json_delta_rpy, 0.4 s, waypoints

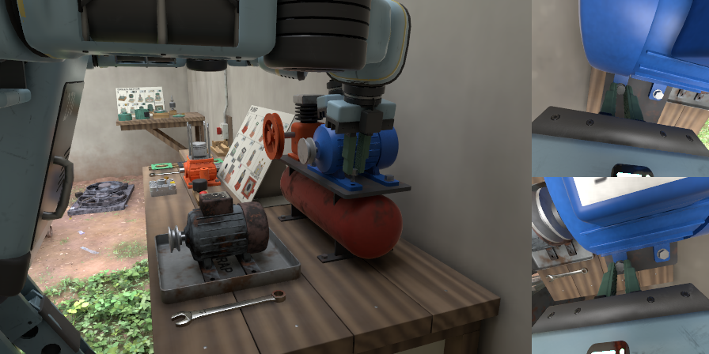R 571 -99 208, 0 16 -99, 100 -3 0, 14. L 657 70 209, 0 -17 -98, -100 3 -1, 14. Base. Camera 185 -695 378, 32 91 -26, 94 -34 -2

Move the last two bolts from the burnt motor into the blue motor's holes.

{"right": {"position": {"x": -0.1, "y": 0.3, "z": -9.4}, "grip": 0.00}, "left": {"position": {"x": 0.1, "y": 0.1, "z": -8.6}, "grip": 0.00}, "base": {"forward": 0.1, "left": 0.0, "turn_left": 0.0}}
